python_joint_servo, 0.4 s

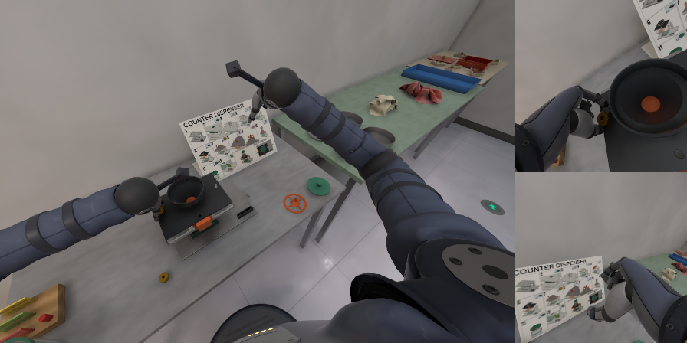R joints 63 39 -43 114 25 -95 82, 626 -205 380, 46 21 -87, 79 -54 29, 43, tips 15 7 124, 15 87 125, 6 44 74, -10 40 66, -22 39 59. L joints 71 39 -84 119 38 -101 100, 502 151 174, -1 1 -100, -90 -43 0, 5, tips -1 -32 124, 31 -60 126, 6 -45 70, -10 -42 62, -22 -40 56. Torso joints 690. Base. Head -21 47. Camera 125 -28 661, 64 -24 -73, -35 -94 0
right.servo_j([1.098, 0.685, -0.751, 1.981, 0.436, -1.654, 1.426])
right.gripper.move(0.043)
right.move_thumb(0.015, 0.007, 0.124)
right.move_index(0.015, 0.087, 0.125)
right.move_middle(0.006, 0.044, 0.074)
right.move_ring(-0.010, 0.040, 0.066)
right.move_little(-0.022, 0.039, 0.059)
left.servo_j([1.238, 0.685, -1.461, 2.081, 0.667, -1.758, 1.742])
left.gripper.move(0.005)
left.move_thumb(-0.001, -0.032, 0.124)
left.move_index(0.031, -0.060, 0.126)
left.move_middle(0.006, -0.045, 0.070)
left.move_ring(-0.010, -0.042, 0.062)
left.move_little(-0.022, -0.040, 0.056)
torso.move(0.690)
base.move(0.000, 0.000, 0.000)
head.move(-0.362, 0.818)

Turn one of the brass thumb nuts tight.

right.move_index(0.014, 0.087, 0.125)
right.move_middle(0.006, 0.044, 0.073)
right.move_little(-0.021, 0.039, 0.059)
left.servo_j([1.237, 0.686, -1.462, 2.082, 0.666, -1.756, 1.742])
left.gripper.move(0.019)
left.move_thumb(0.016, -0.024, 0.125)
left.move_index(0.015, -0.069, 0.126)
left.move_middle(0.006, -0.045, 0.069)
left.move_little(-0.021, -0.040, 0.055)
